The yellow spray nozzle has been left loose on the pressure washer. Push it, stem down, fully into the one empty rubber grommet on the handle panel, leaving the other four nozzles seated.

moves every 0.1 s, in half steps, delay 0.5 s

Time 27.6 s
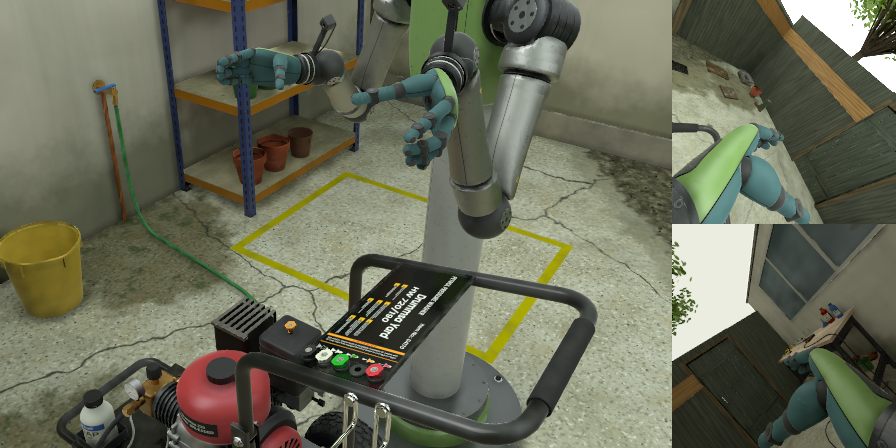C532 R460606548477501403406475522096t515488623i521606624m504606625r487607622l472604602e514662656 L516582441415512448447489584096t515512623i521394624m504394625r487393622l472396602e568654506

hold
Lm500502500
Li498500500m500519499r500511501l500502501
Li496500500m500544485r500542494l502524507
Li495500500m502554462r502563467l506554496
Lm502540457r503549448l507560468
Li498500500m502516470r502522458l505537455
Ll501510466
Lm500501494r500500496l500500486
Li500501500m500500496r500499495l500499494
L495508512500500496500t500494501i500506501m500500497
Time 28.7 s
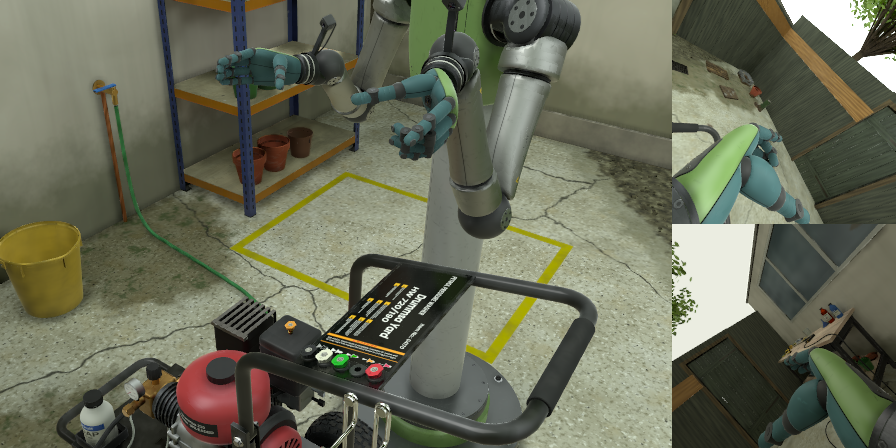C532 R460606548477501403406475522096t515488623i521606624m504606625r487607622l472604602e514662656 L516582441415512448447489584073t515512623i516396624m505453590r489457589l477452596e568654506

L489520529499502492500t500489501i500511501
L480536550499504486500t500488501i500514498
L472550570498506480500t500489499i500514492e521522538
L467558581498506478500t500489493i500514484e533522535
L467562583498506476500t500487485i500511486e540516522
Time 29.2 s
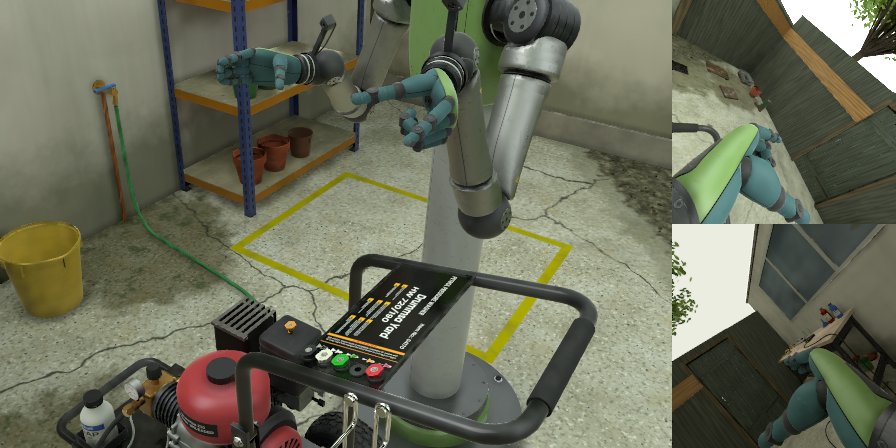C532 R460606548477501403406475522096t515488623i521606624m504606625r487607622l472604602e514662656 L516582442415513448447490584069t515511623i515397624m506456575r490460567l478461560e568654506

L467564579498506476500t500490484i501509491e539512513
L467566579498506476500t501492489i501503497e530514523
L467566579498506476500i500503499e521514534
L467568578498508476500i500502500e520510524
L467572576498508476500t500498500e519506512
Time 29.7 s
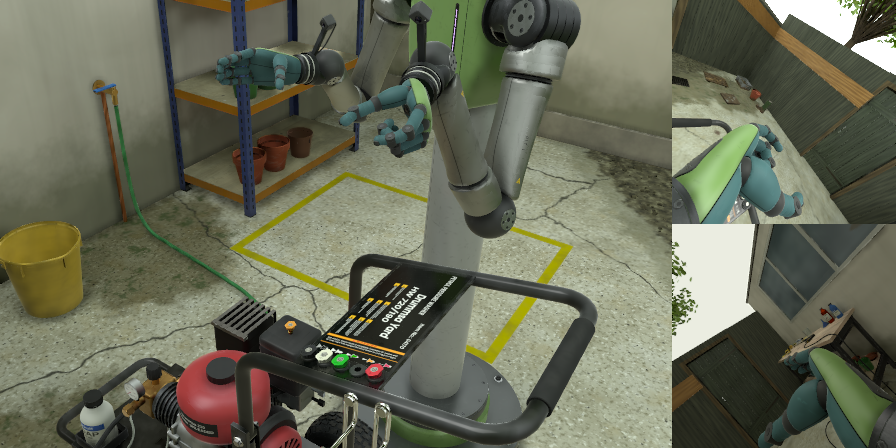C532 R460606548477501403406475522096t515488623i521606624m504606625r487607622l472604602e514662656 L508597460417527452450501587035t516489617i516422610m506456575r490460566l478461560e576660515

L470572574498506476500t500492498i501507498m500500497r500500498l501500498e513504509
L470572572498506476500t500499500i500501500m500500499r500500499l501500500e506506521
L470574572498508476500t501495499i501505499m500500498r500500498l500500499e503508530
L470578570498508476500t500502501i499496501m500500502r500500501l500500501e501508534
L472580568498506476500e499508534
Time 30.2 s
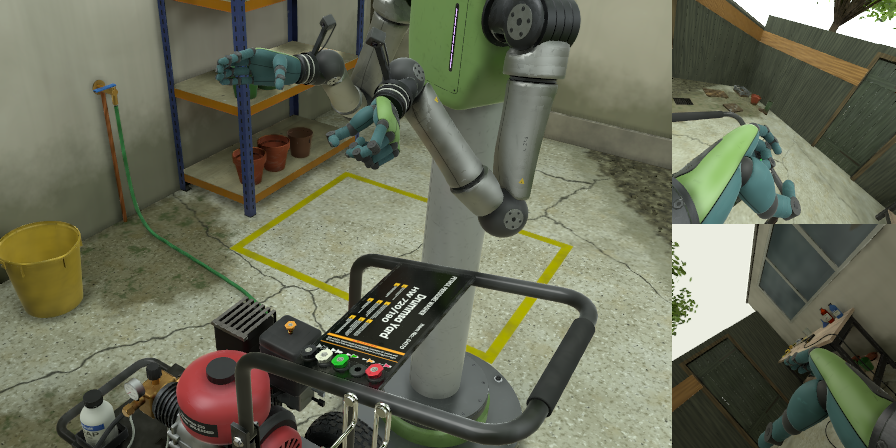C532 R460606548477501403406475522096t515488623i521606624m504606625r487607622l472604602e514662656 L499616482423545455457514589024t516481607i517427607m506456575r490460566l478461560e582663521

L472580568498506476500e497506534
L472582568498506474500e493506534
L475582562498506476500e493504534
L475586560500506476500e493504534
L475588560500508476500e489502531
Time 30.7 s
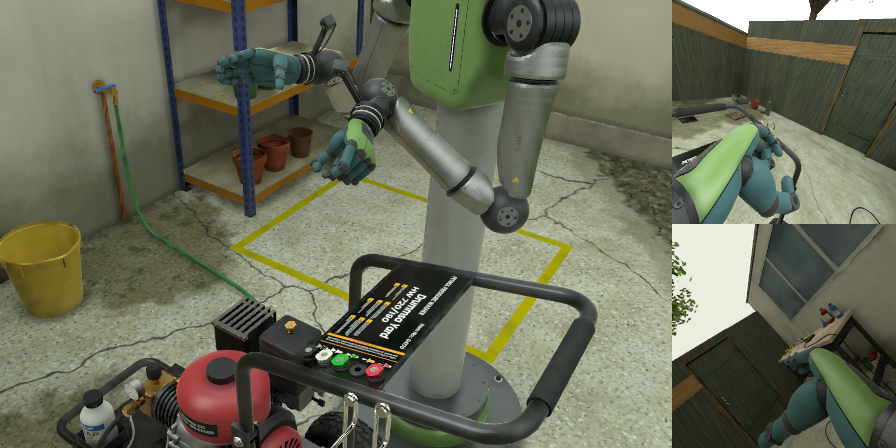C532 R460606548477501403406475522096t515488623i521606624m504606625r487607622l472604602e514662656 L492638502433561458466525591020t517478606i517428607m506456574r490460566l479461559e583665528

L475588558498508476500e487500531
L477590556498506476500e483500533
L477592552498506476500e479498530
L478594550498506476500e471496514
L480594548500506476500e457492488
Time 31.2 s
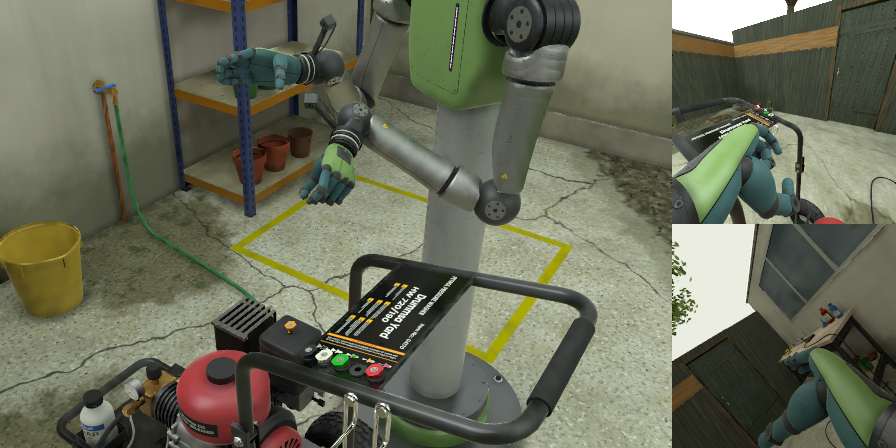C532 R460606548476501403406475522096t515488623i521606624m504606625r487607622l472604602e514662656 L485662519446574460478533592022t516479607i517427607m506456575r490460566l479461560e581666538

L484586541500506478500e450488478
L487578533500506480500e451488482
L490564527499504484500e457488488
L492548519499504488500e464488493
L495528512501502492500e478492496
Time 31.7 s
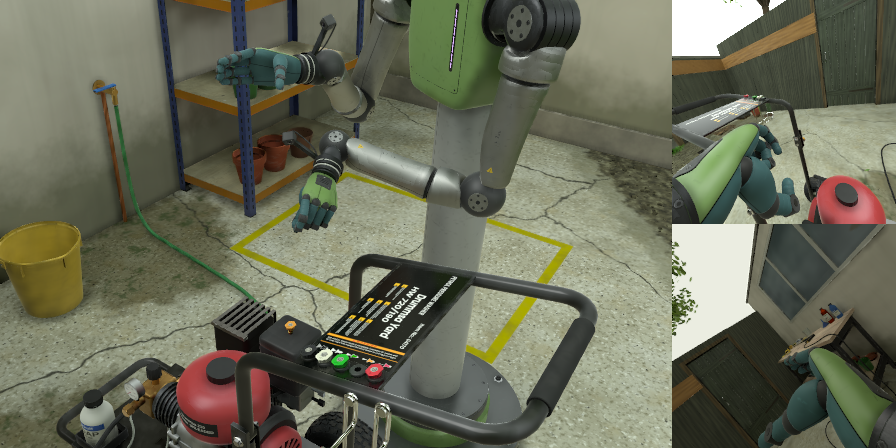C532 R460606548476501403406475522096t515488623i521606624m504606625r487607622l472604602e514662656 L479689534463584461491539592022t516479607i517427607m506456575r490460566l479461560e573664542

L498512504
hold
hold
L500502498502502498500
L501518490508502495500e497498486
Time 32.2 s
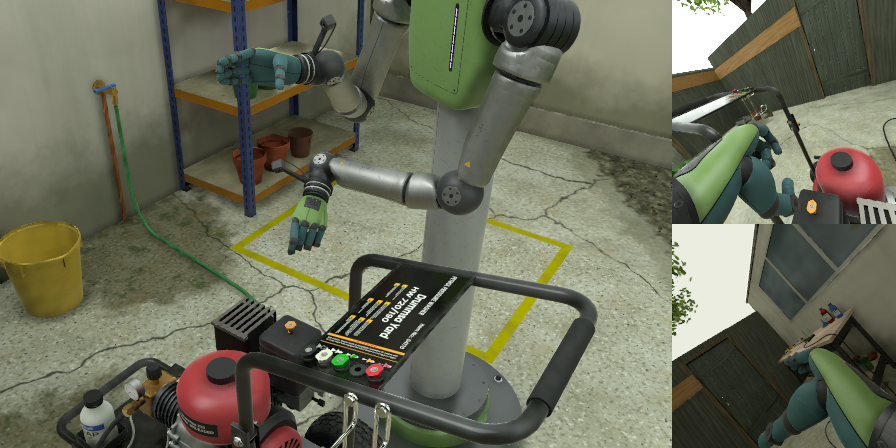C532 R460606548476501403406475522096t515488623i521606624m504606625r487607622l472604602e514662656 L477704540473588460499541591022t516479607i517427607m506456575r490460566l479461560e563661540

L500538482515500489500e498498482
L498558474521500484500e496496480
L501568470526500482500e496496478
L501574468528500480500e496496482
L500574472528502480500e491496489
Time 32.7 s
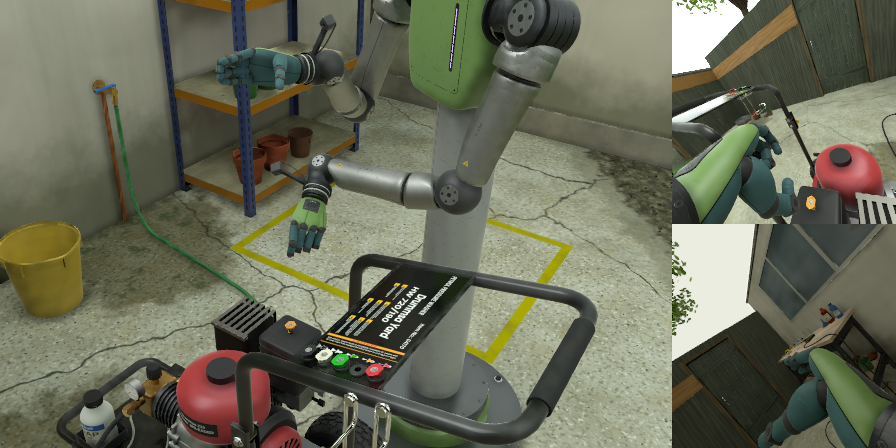C532 R460606548477501403406475522096t515488623i521606624m504606625r487607622l472604602e514662656 L477706539475590463501538593022t516479607i517427607m506456575r490460566l479461560e562661538

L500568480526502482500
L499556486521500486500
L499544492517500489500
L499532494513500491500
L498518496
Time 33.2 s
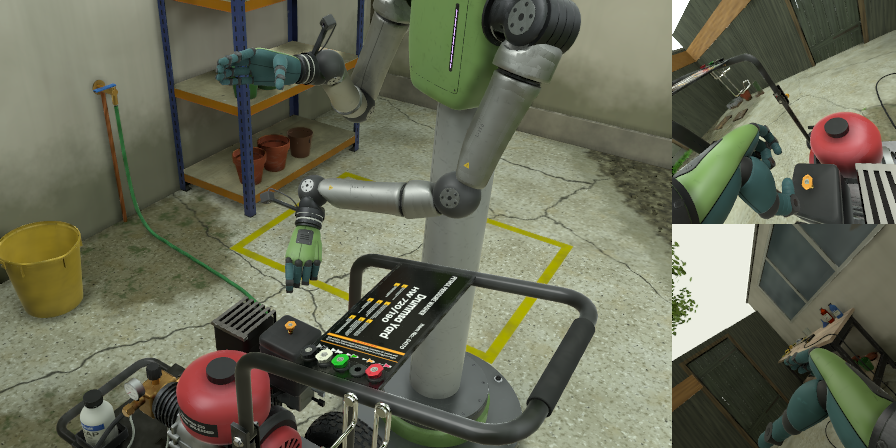C532 R460606548477501403406475522096t515488623i521606624m504606625r487607622l472604602e514662656 L478726532491599486505515599022t516479607i517427607m506456575r490460566l479461560e560660534

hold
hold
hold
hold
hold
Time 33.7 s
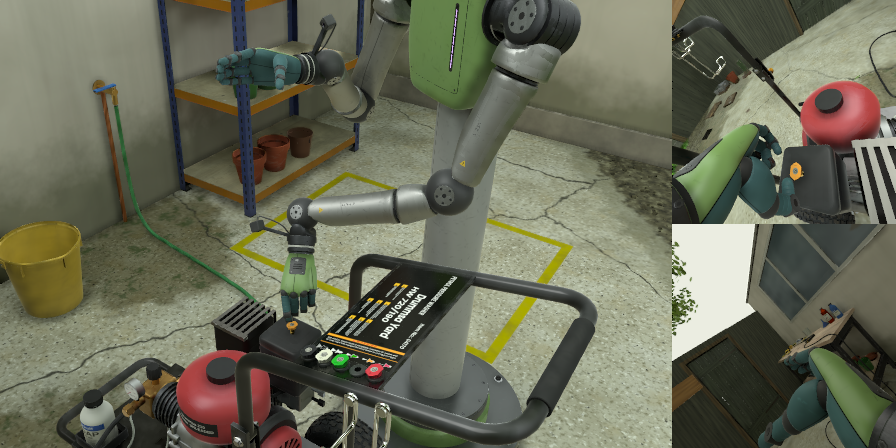C532 R460606548477501403406475522096t515488623i521606624m504606625r487607622l472604602e514662656 L478737530501600500506500600022t516479607i517427607m506456575r490460566l479461560e557659534

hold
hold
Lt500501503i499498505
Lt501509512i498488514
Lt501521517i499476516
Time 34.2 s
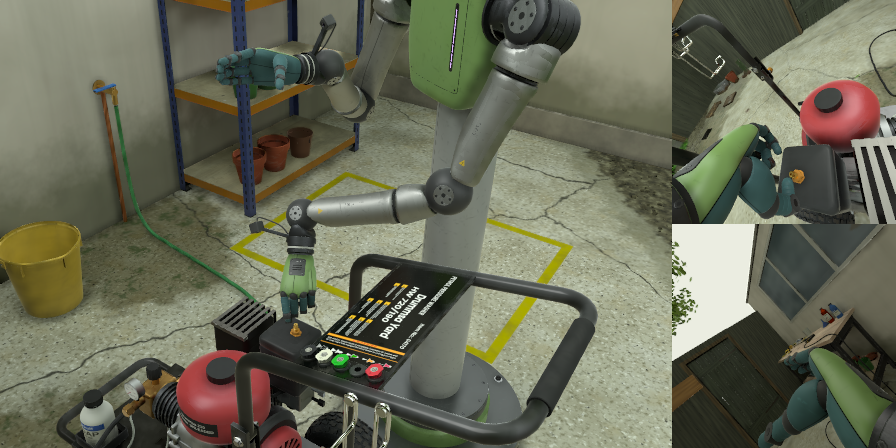C532 R460606548477501403406475522096t515488623i521606624m504606625r487607622l472604602e514662656 L478737530500600500506500600022t516479607i517427607m506456575r490460566l479461560e557659534

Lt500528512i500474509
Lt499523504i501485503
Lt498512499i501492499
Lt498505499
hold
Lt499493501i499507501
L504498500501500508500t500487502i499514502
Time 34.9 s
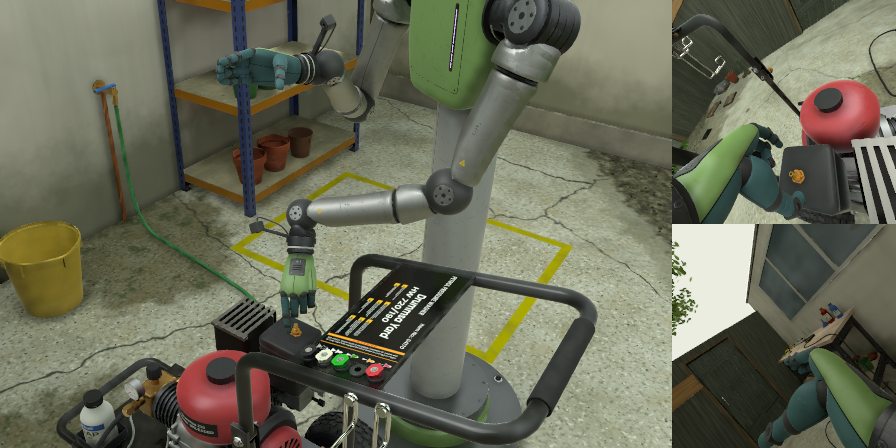C532 R460606548477501403406475522096t515488623i521606624m504606625r487607622l472604602e514662656 L478737530500600500506500600061t517504624i515399624m506456575r490460566l479461560e557659534

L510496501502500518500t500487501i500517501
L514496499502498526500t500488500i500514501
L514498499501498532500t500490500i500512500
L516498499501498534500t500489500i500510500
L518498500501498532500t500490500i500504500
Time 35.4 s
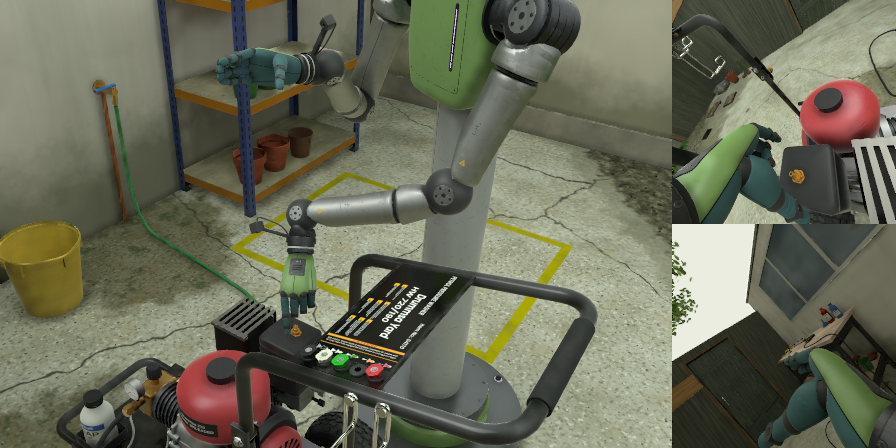C532 R460606548477501403406475522096t515488623i521606624m504606625r487607622l472604602e514662656 L478737530500600500506500600064t515508624i515399624m506456575r490460566l479461560e558659534

L518500500503498532500t500498500i500503500m500500499e552506480
L516504499503498532500t501485498i502518497m500500498r500500498l500500498e546504482
L516506499501498534500t500499500i500502500m500501500r500500499l501500500e545504488
L516506501501498532500t501490499i501508499m500500499l500500499
L516506499501498532500t500504500i499492501m500500501r500500501l500500501
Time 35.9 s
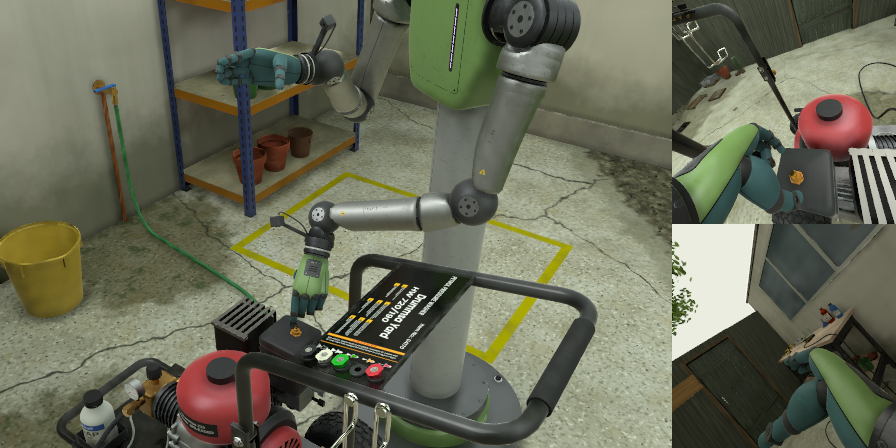C532 R460606548477501403406475522096t515488623i521606624m504606625r487607622l472604602e514662656 L481735530473596501505500600035t515489625i515421625m506456575r490460566l479461560e574663530

L514508499501498532500
L514508501502500526500
L510506501502500520500
L506504501501500514500
L502502500
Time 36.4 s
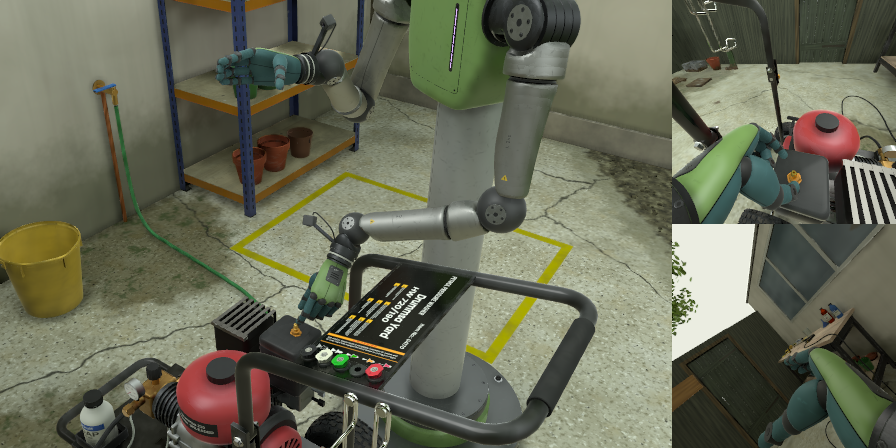C532 R460606548477501403406475522096t515488623i521606624m504606625r487607622l472604602e514662656 L484736530444583502503500600020t516478624i516430625m506457573r490460565l479461559e585664527

hold
hold
L496508498
L492516495500498498500
L488522497
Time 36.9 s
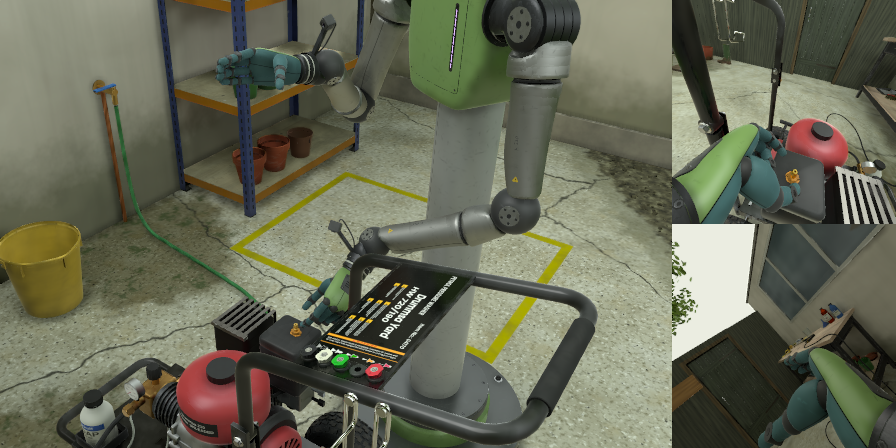C532 R460606548477501403406475522096t515488623i521606624m504606625r487607622l472604602e514662656 L486737530429570502503500600028t515483624i515423625m506457574r490460566l478461560e589664527

L486526497
L486524499
L486518499
L490512499
L494508501
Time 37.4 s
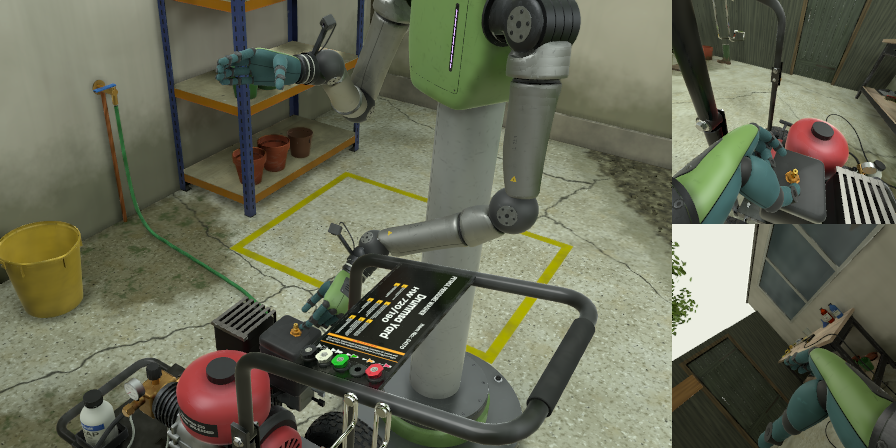C532 R460606548477501403406475522096t515488623i521606624m504606625r487607622l472604602e514662656 L485739530430571502502500600028t515483624i515423625m506457574r490460566l478461560e586665528

hold
L498500500
hold
hold
Lt500497500i500503500
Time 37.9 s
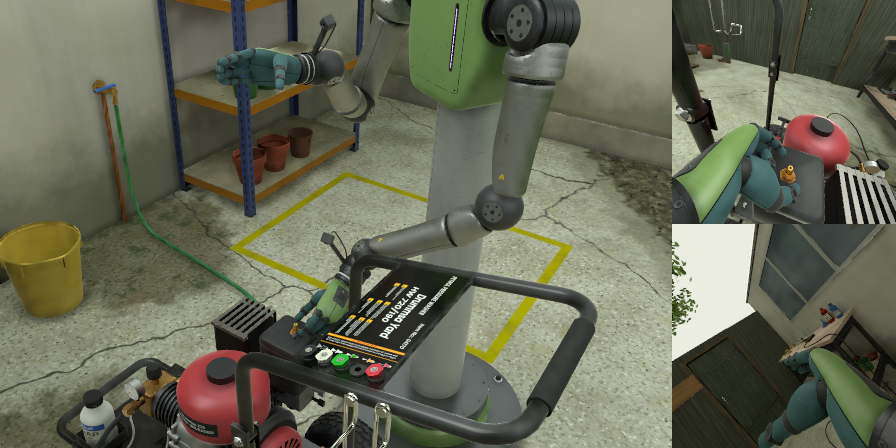C532 R460606548477501403406475522096t515488623i521606624m504606625r487607622l472604602e514662656 L482745529430571501502500600028t515483624i515423625m506457574r490460566l478461560e581665531

Lt500495500i500505500
Li500505500
Lt500496500i500505500
Lt500497500i500505500
Lt500497500i500505500
Lt500497500i500505500
Lt500497500i500505500
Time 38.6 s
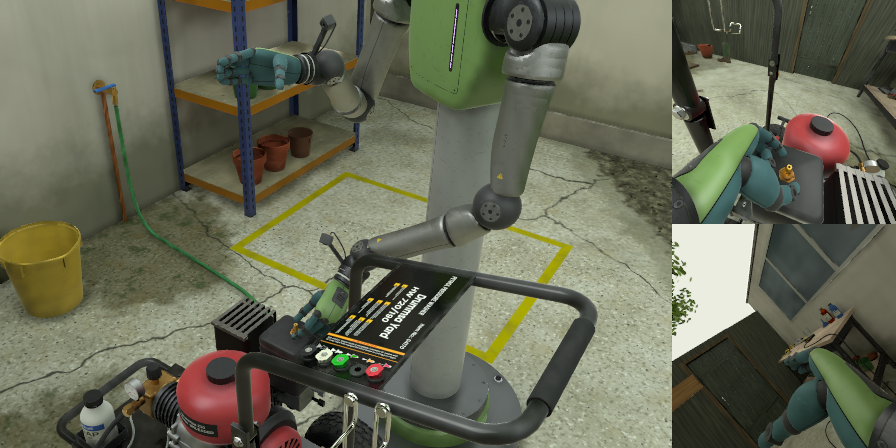C532 R460606548477501403406475522096t515488623i521606624m504606625r487607622l472604602e514662656 L481745529430571502502500600023t515480624i515427625m506457574r490460566l478461560e581665531

Lt500497500i500505500
Lt499497500i500505500
Lt499496500i500506500
Li500506500
Lt500496500i500506500
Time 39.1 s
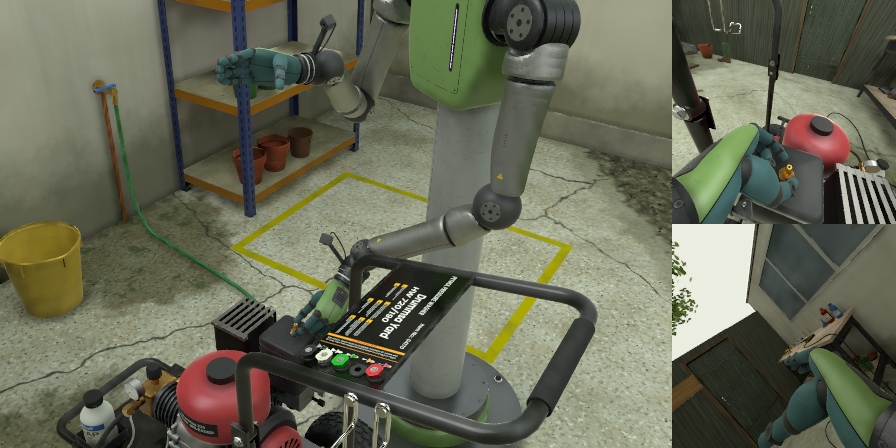C532 R460606548477501403406475522096t515488623i521606624m504606625r487607622l472604602e514662656 L481745529430571502502500600014t516475624i516434626m506457574r490460566l478461560e581665531

Lt500496500i501506500
Lt500496500i501506499
Lt500499500i500503499
Lt501496499i501505498m500500498r500500499l500500499
Lm500500497r500500497l501500497
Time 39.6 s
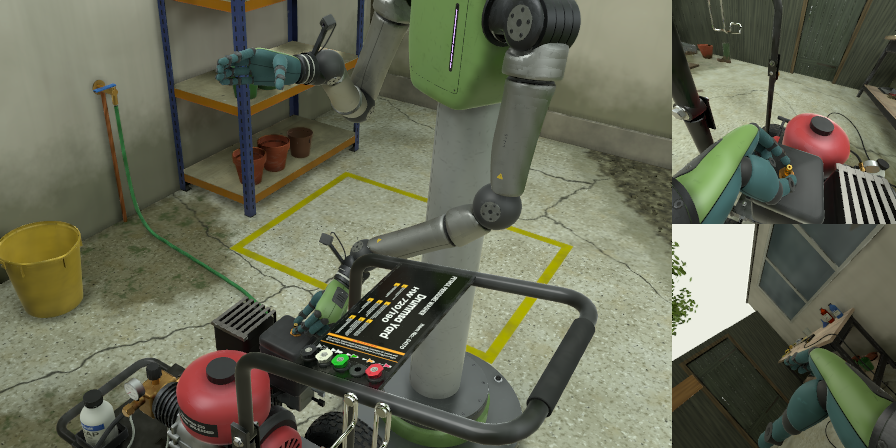C532 R460606548477501403406475522096t515488623i521606624m504606625r487607622l472604602e514662656 L481745529430571502502500600005t515470624i516442626m506457574r490460566l478461560e581665531

Lt501495499i501506499m500500497
Lt500495499m500500497r500500497
Lm500500497r500499498l500499498
hold
hold
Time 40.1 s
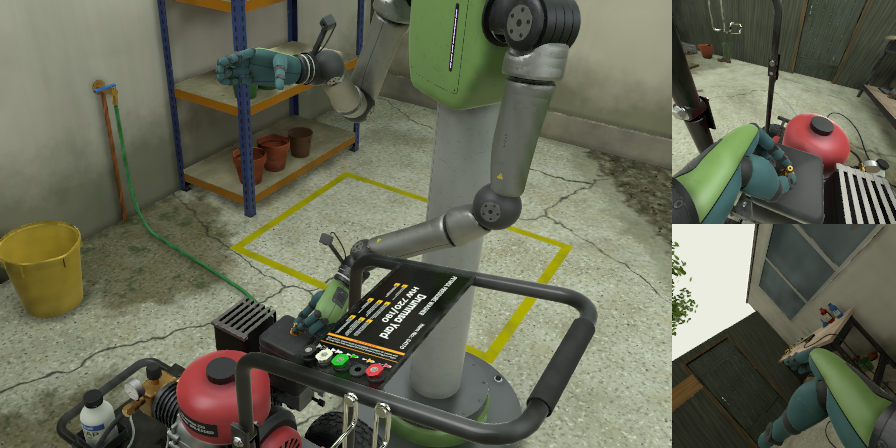C532 R460606548477501403406475522096t515488623i521606624m504606625r487607622l472604602e514662656 L481745529430571502502500600002t515468624i516446626m506456573r490460565l478461559e581665531

L500494500
L500486500500500498500
L498484500499502490500
L498488500496506482500e497498486
L494486499494506473500
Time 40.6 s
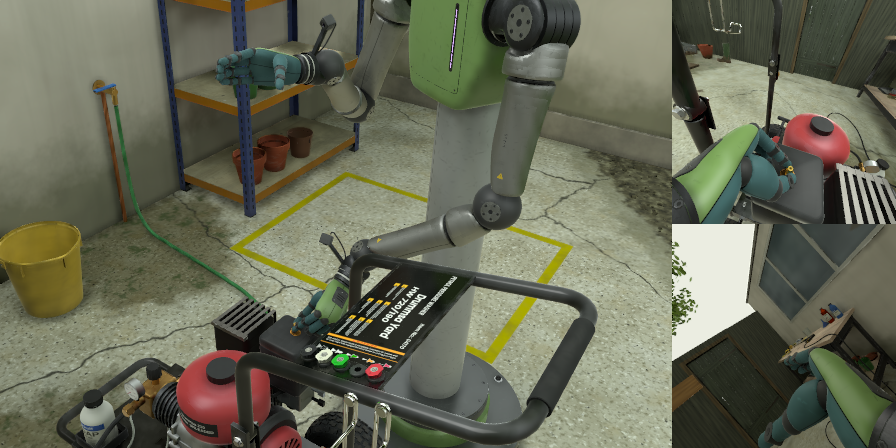C532 R460606548477501403406475522096t515488623i521606624m504606625r487607622l472604602e514662656 L481745529430571502502500600002t515468625i517447626m506456569r490459562l479460555e581665531

L492484499495508469500
L490484503495510469500
L490486503495508467500
L488488505495508467500
L485490507495510467500
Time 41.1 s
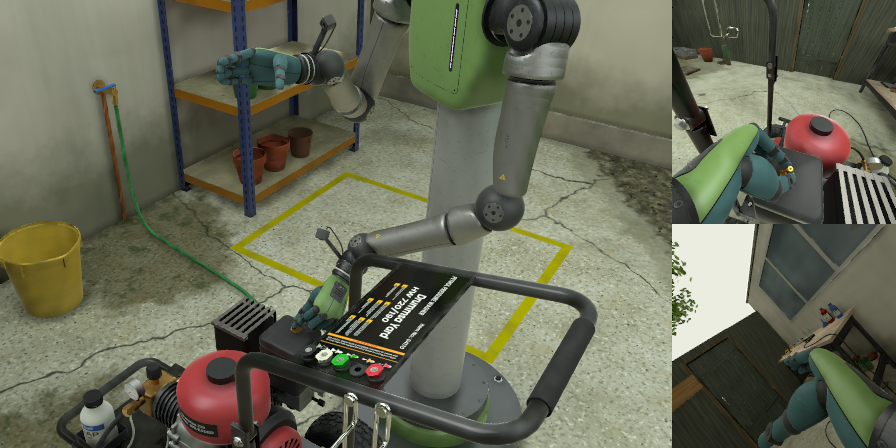C532 R460606548477501403406475522096t515488623i521606624m504606625r487607622l472604602e514662656 L481742529437578502505501600002t515468625i517447626m506456569r490459562l479460555e581664528

L486492505493510467500
L483494507493510467500t502495499i501504499r500500499
L484500505493508467500
L483502507495508467500
L483506507495508467500e437480515
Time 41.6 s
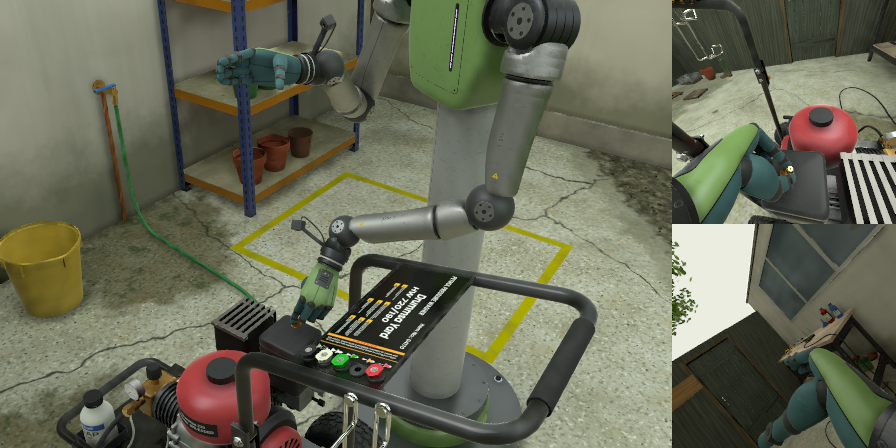C532 R460606548477501403406475522096t515488623i521606624m504606625r487607622l472604602e514662656 L480739530464593502513503599002t515468625i517447626m506456569r490459562l479460555e574663529

L486508505495508467500e433474512
L488510503493510467500e431470514
L492512503493510467500e430466518
L494510501494506473500e438466521
L494506499498504480500e454472518
